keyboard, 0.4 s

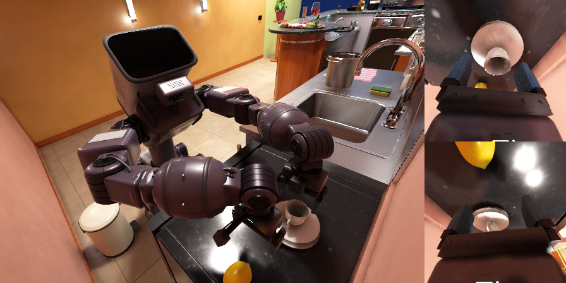R 70 475 274, 4 100 5, -71 -1 71, 94. L 197 456 356, -2 100 -3, 73 0 -68, 85. Camera 570, -5 58 82, 100 9 0

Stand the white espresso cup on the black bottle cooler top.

R> a1 s1 L> a3 f8 s7 k6 q10 j5
